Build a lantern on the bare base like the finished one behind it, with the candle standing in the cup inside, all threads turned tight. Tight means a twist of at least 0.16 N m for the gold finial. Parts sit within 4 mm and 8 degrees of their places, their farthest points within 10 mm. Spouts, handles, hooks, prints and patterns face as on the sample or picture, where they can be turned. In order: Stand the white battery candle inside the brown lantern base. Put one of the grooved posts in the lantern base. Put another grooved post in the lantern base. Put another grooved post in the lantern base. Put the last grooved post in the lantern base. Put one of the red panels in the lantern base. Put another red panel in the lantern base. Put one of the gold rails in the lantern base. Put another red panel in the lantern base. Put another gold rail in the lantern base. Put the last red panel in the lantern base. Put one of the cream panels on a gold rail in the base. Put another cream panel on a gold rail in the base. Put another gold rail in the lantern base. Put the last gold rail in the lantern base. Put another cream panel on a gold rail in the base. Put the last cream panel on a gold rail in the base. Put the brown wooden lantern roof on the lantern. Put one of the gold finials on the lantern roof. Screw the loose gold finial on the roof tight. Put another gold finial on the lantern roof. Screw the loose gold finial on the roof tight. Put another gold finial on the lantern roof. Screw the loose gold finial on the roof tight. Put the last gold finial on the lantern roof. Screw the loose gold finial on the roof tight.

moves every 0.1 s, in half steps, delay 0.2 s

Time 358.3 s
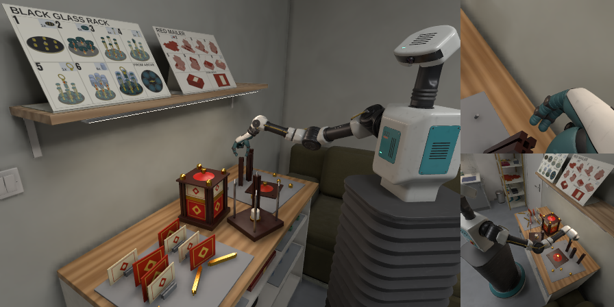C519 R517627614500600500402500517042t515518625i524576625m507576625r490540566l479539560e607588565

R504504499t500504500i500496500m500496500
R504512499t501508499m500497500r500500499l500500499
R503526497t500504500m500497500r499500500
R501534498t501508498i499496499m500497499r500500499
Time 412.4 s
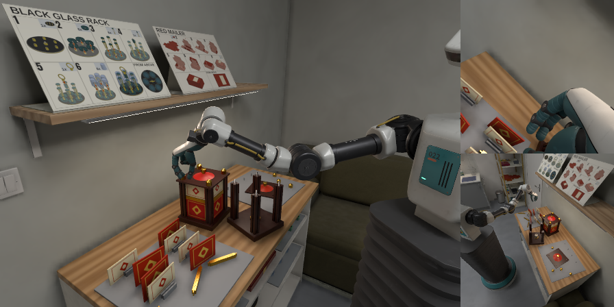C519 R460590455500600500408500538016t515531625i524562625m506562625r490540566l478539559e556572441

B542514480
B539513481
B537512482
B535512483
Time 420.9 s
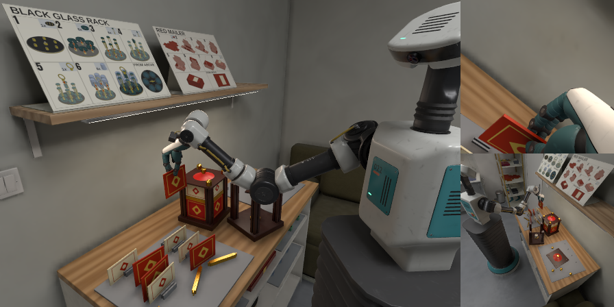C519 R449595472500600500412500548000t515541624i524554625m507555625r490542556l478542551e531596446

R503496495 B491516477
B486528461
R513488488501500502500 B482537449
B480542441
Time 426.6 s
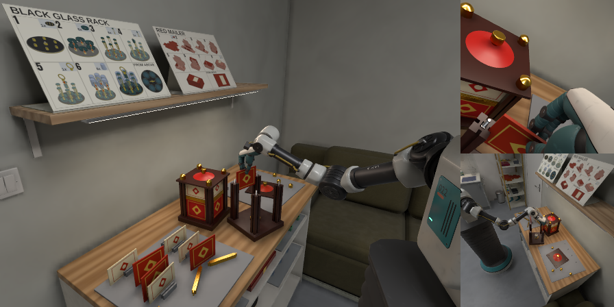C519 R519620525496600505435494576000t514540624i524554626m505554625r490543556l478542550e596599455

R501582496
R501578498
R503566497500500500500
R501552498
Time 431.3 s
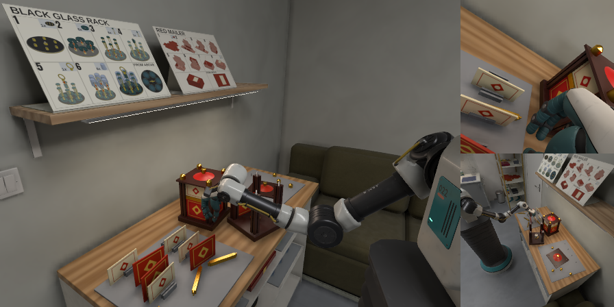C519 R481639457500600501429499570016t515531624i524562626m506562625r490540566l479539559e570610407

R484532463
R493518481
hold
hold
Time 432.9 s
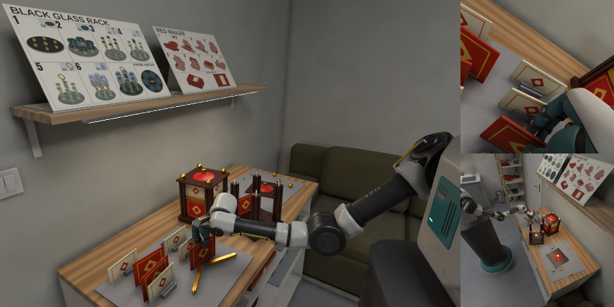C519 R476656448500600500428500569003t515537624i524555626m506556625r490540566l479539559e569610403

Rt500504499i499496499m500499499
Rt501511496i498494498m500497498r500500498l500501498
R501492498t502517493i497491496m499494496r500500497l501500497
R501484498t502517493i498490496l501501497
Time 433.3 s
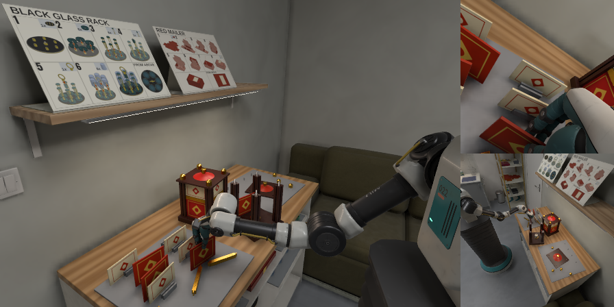C519 R476656448500600500428500569001t515538625i524553626m506554625r490540565l478539559e569610403

R502466499t502517494i498490497m499492496r500500497l501501497
R504444501r500500497
R518430512i497490496l500500498
R536426528502500499500t503518493r500500497l500500498
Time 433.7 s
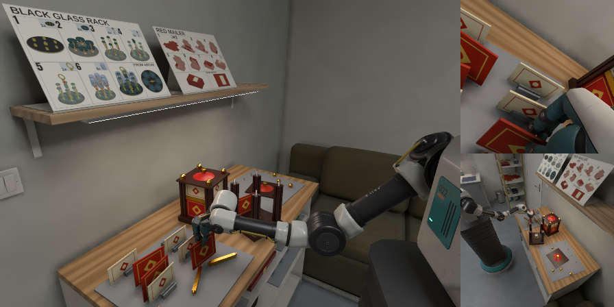C519 R476651448499600499428500569000t514538624i524551626m506553625r490540561l479540555e569610403

R552436540
R555454543502500501500r500501497l500501498
R545478536
R527498522
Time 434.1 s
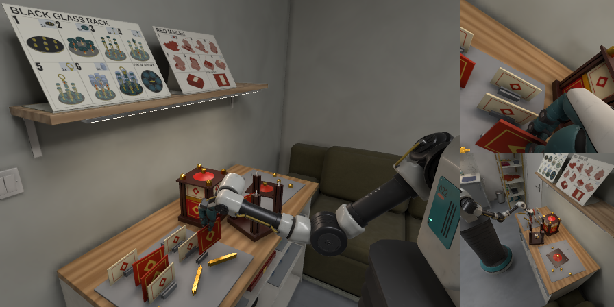C519 R484639455499600501428499569000t514538624i524551626m506553625r490541558l479540553e573613407

R512506507r500501499l500501499
R504504499
hold
Rr499501499
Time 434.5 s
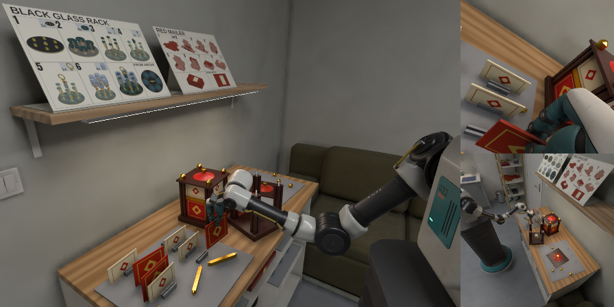C519 R488640458499600501428499569000t514538624i524551626m506554625r490542557l478542551e576615409

hold
B500500499
B500500489
B499500473
B499500462
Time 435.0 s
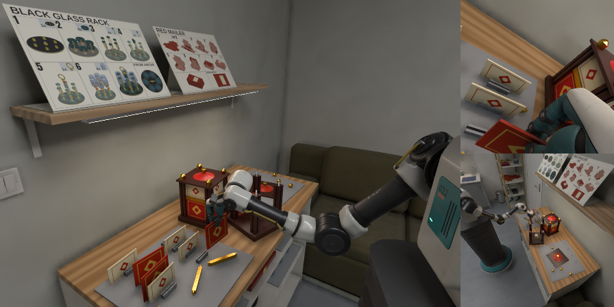C519 R488640458499600501428499569000t514538624i524551626m506554625r490543556l478542551e577615410

B500499463
B500499477
R499498498
hold
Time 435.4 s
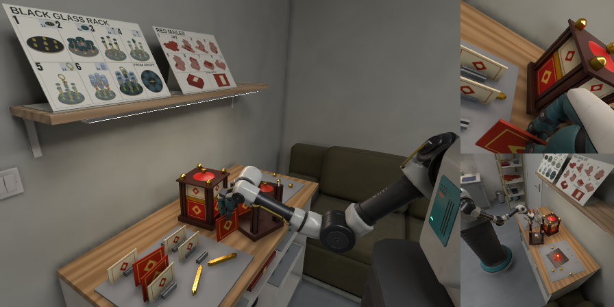C519 R500640471499600501435498576000t514538624i524551626m506554625r490543556l478542551e583615414

hold
hold
hold
hold
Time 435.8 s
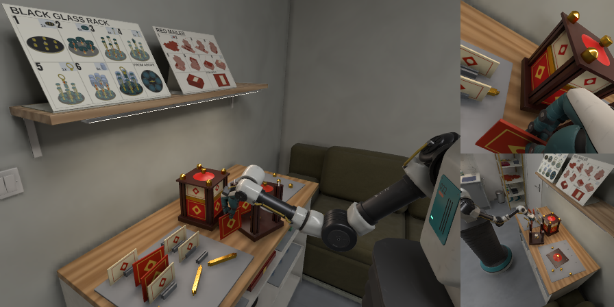C519 R501640472499600501436499576000t514538624i524551626m506554625r490543556l478542551e583615413

hold
hold
R501494498
R501486502
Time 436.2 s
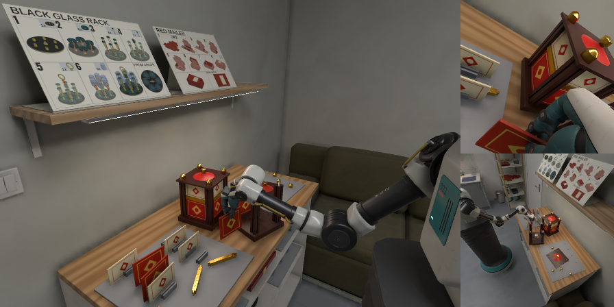C519 R501640472499600501436499576000t514538624i524551626m506554625r490543556l478542551e583615414

R501474510
R500456529
R502440545t504518493i497490496
R506422562502500501500
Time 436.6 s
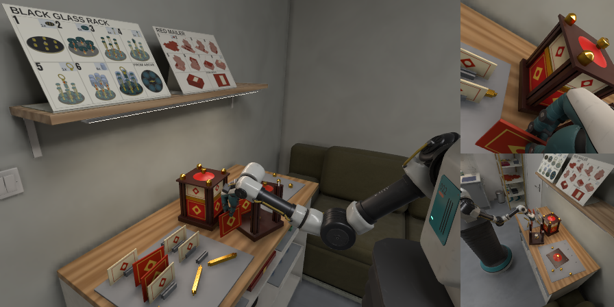C519 R501636474499600501435499576000t514538624i524551626m506554625r490543556l478542551e582614416

R512412569
R519404570
R526402567501502502500
R537402561
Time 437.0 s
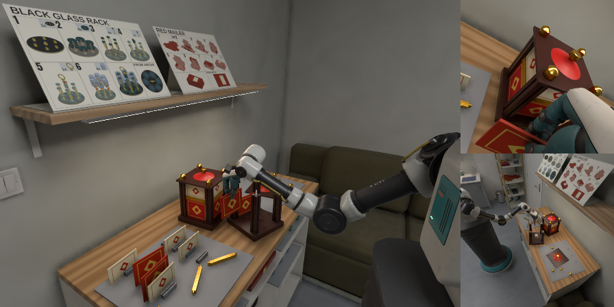C519 R503621488498600502436498576000t515538624i524551626m506553625r490543556l478542551e580606427

R547402554
R559404544502500501500
R569408535
R582418521
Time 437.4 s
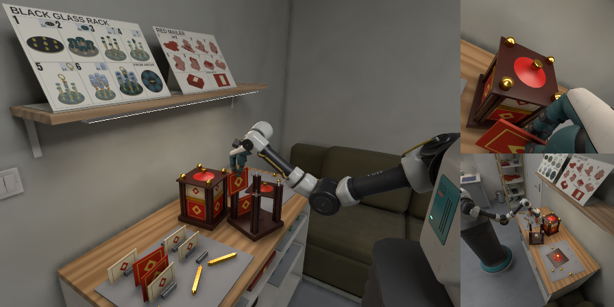C519 R512602499497600502436496577000t515538624i524551626m506553625r490543556l478542551e582598439

R595432508
R603470491502502499500
R602508479
R576544475500500500500
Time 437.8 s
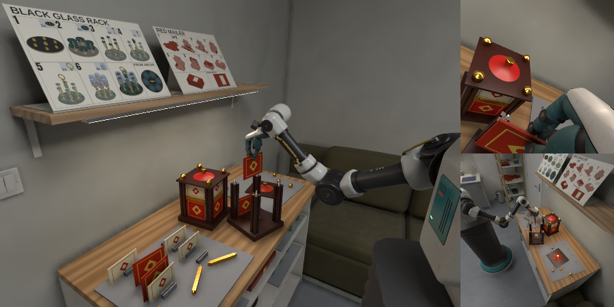C519 R529590502497600504437495577000t515538624i524551626m506553625r490543556l478542551e594598450

R548560479
R519556487
R506538492500500500500
R501518496
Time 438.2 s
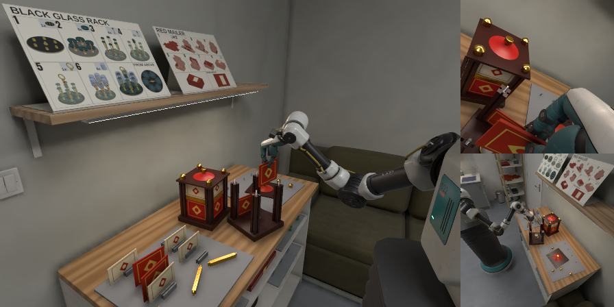C519 R541600499496600504437495577000t515538624i525551626m506553625r490543556l478542551e614605454

hold
hold
hold
R499498498501506502500
R499498498501514502500
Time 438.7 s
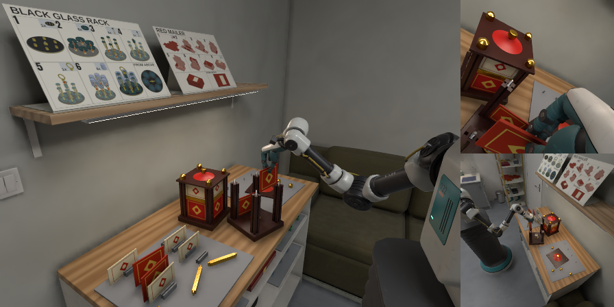C519 R541603498496600504437495577000t515538624i525551626m506553625r490543556l478542551e616606454

R499500496503516503500
R499500496503516503500
R501504498502510501500
R501506498
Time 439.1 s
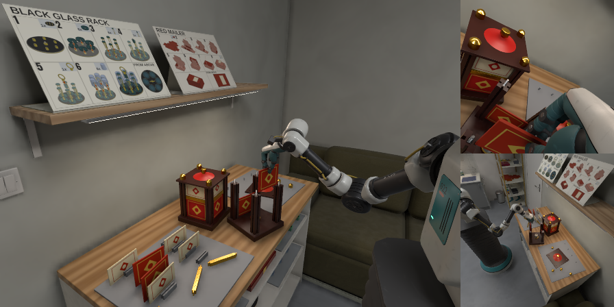C519 R541603499495600506444492583000t515538624i524551626m506553625r490543556l478542551e614608451

R501508498
R501506498
R501506498
R501506496
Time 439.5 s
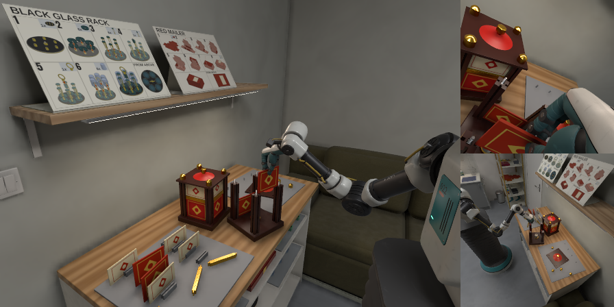C519 R541605499495600506446492584000t515538624i524551626m506553625r490543556l478542551e614609450

hold
hold
R499496498
hold
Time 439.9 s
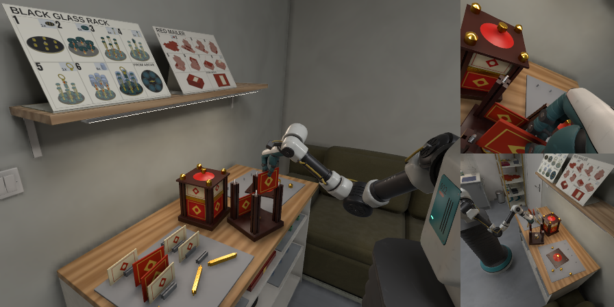C519 R541607499495600506446492584000t515538624i524551626m506553625r490543556l478542551e615609449

hold
Rt505518493i496489496m500492496
R501498496
R501506496
R501518498
R501538498
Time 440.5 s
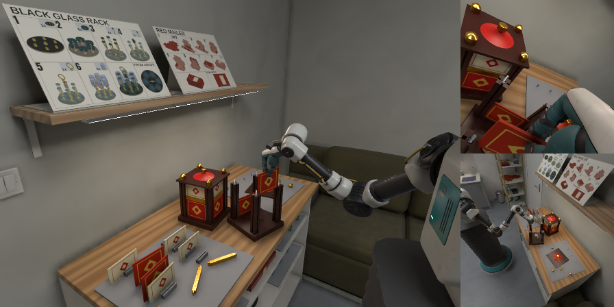C519 R541607499495600506446492584000t515538624i523551626m506553625r490543556l478542551e615610449

R501558498
R501574498
R501580498
R499582496
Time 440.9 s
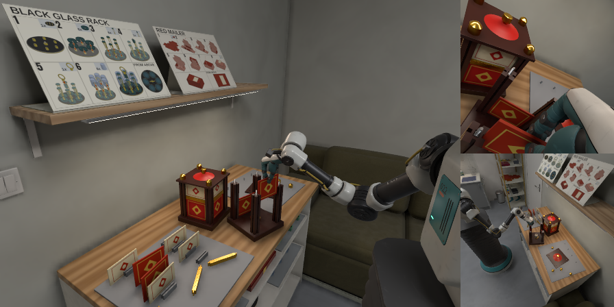C519 R541618499495600506446492584000t515538624i523551626m506553625r490543556l478542551e619614446

R499582496
R499582498
R501578498
R501566498t504519493i498491496m499493497
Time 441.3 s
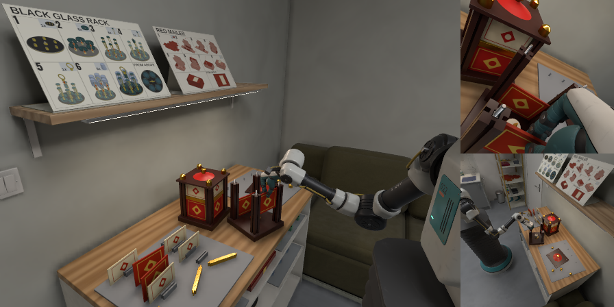C519 R541635499495600506446492584000t515538624i523551626m506553625r490543556l478542551e623619440

R501552498
R501538498
R501528498
R499520498
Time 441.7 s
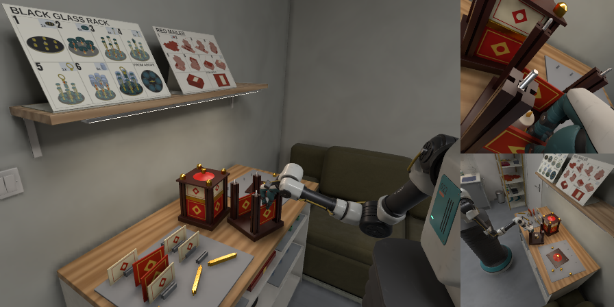C519 R541647499495600506446492584000t515538625i523550626m506553625r490543556l478542551e624622436

R499516496
R501508496
R501502498
hold
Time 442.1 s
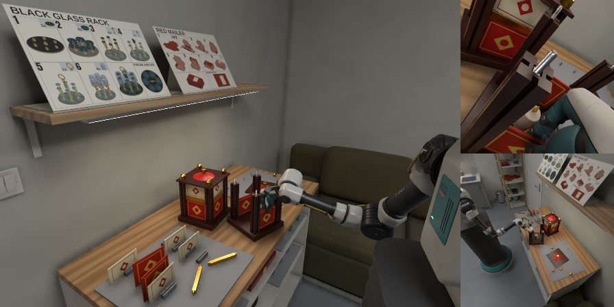C519 R541651499495600506446492584000t515538625i523550626m506553625r490543556l478542551e624622435

hold
Rt502510497i499496499m500497498
R501498498t500499500i500501500m500499500
R501496498t500498500i500503501m500502500
R501494498t500496500i500504501m500504500
R501486498t501493500i500511501m500508500r500499502l500499501
R503474495t501494500i500509498m500507500r501497503l501498505
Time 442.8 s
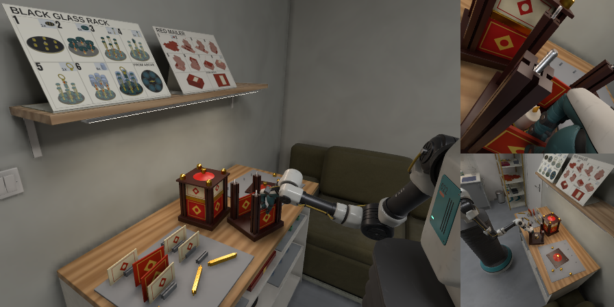C519 R541651499495600506446492584003t514535625i523552626m506554625r490543556l478542551e624622435

R501452496t500499500i501508500r500498506l500499503
R501430496i501507500r500499504l501498503
R499406496i501502500l501498503
R499392498r500500502
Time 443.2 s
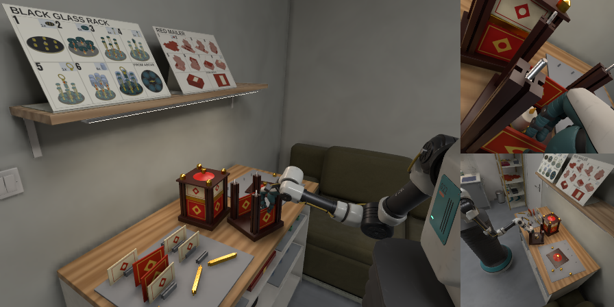C519 R541645498495600506446492584015t515530625i523560626m506562625r490540561l478540555e624621437

R498388494500502500500r500500502l500500502
R497390490500504500500t500496500i500505499m500505500r500500502l500500502
R494402479498508499500t500495500i500506500r500500502
R490422470497510497500i500505500r500500502l500500501
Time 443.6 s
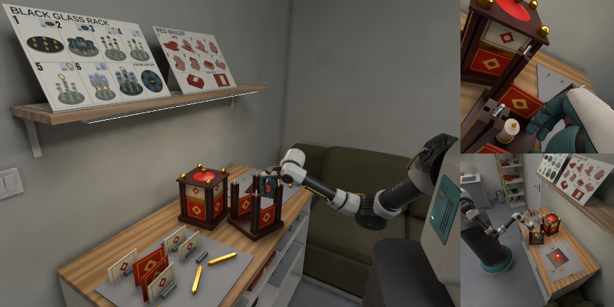C519 R541625498495600506447492584015t515532625i524561626m506562625r490540564l479539558e620616444

R489450468498510499500l500501501
R491474475498508499500
R498490486
R500494494
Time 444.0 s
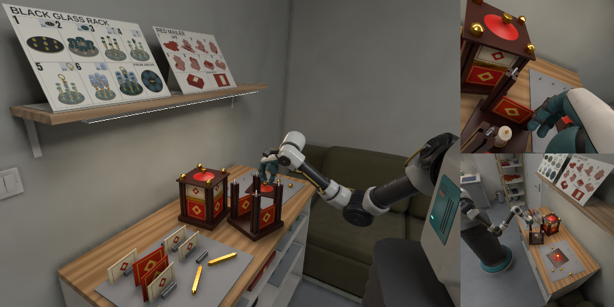C519 R539612492496600505452494588025t514527625i524567626m506567625r490540566l478539559e609615442

hold
hold
hold
hold
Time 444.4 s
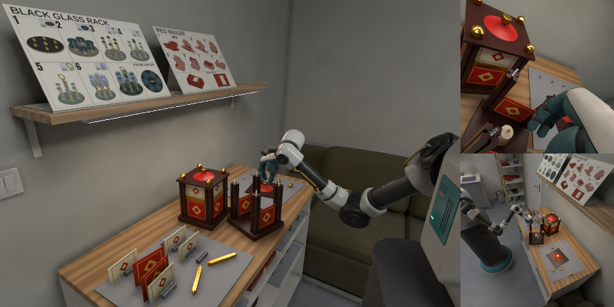C519 R539611492496600504453494588025t514527625i524567626m506567625r490540566l478539560e608615441

R499498496
hold
hold
hold
B502501505
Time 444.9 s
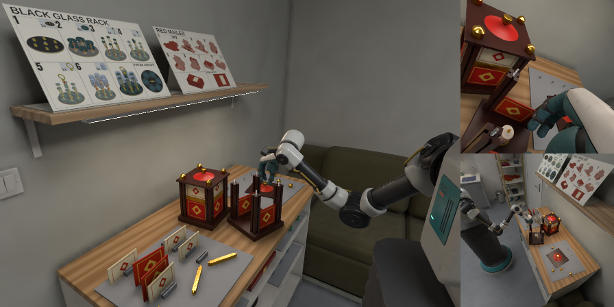C519 R539612492496600504453494588025t514527625i524567626m506567625r490540566l478539560e608615441

B508504519
B515508536
B521511550
B524512556
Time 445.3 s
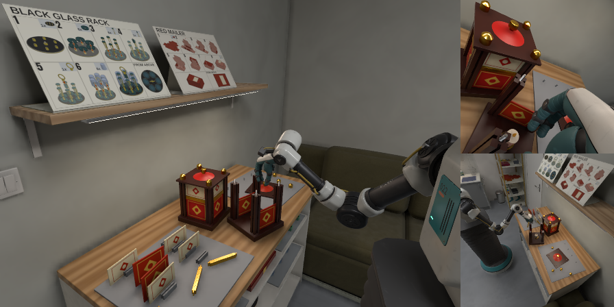C519 R529611487495600504448494585025t514527625i524567626m506567625r490540566l478539560e600615440

B523512553
B517509541
B509505522
hold
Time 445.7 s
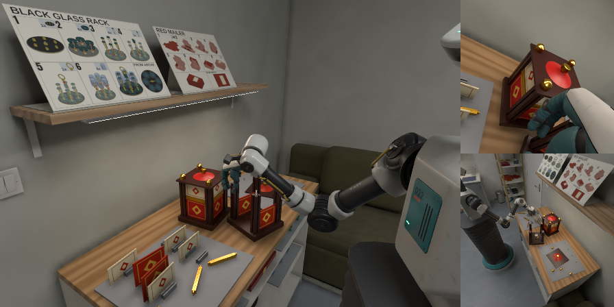C519 R496612470496600504436495577025t514527625i524567626m506567625r490540566l478539560e576615434

hold
hold
hold
hold
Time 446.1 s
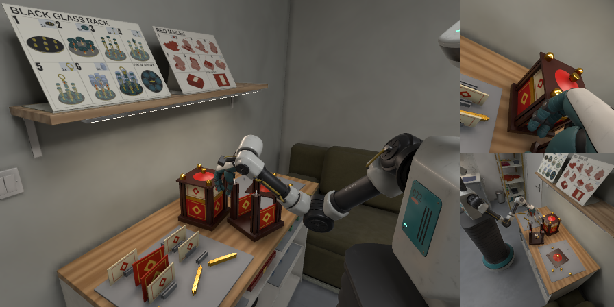C519 R497611469495600504435494576025t514527625i524567626m506567625r490540566l478539560e575615434

hold
hold
hold
hold
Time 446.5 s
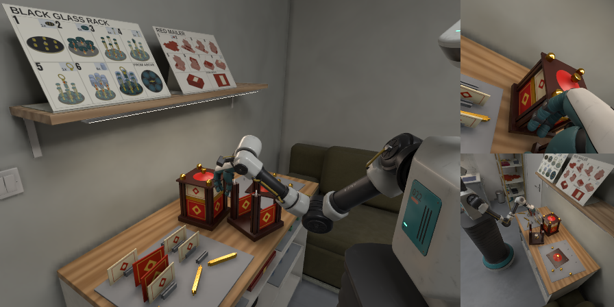C519 R495612468496600503435495576025t514527625i524567626m506567625r490540566l478539560e574615433

hold
hold
R500502492500502500500
R500512484
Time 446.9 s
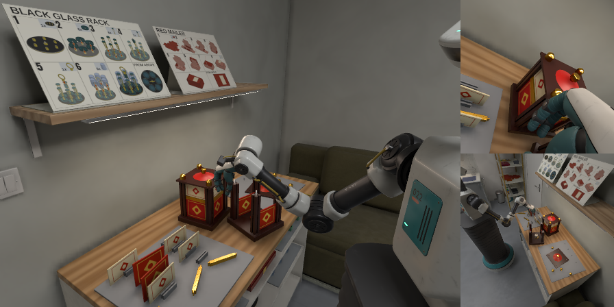C519 R495612469495600503435494576025t514527625i524567626m506567625r490540566l478539560e574615434

R500538475499506498500
R498564469499508498500
R498588463499512498500
R499602459498514499500
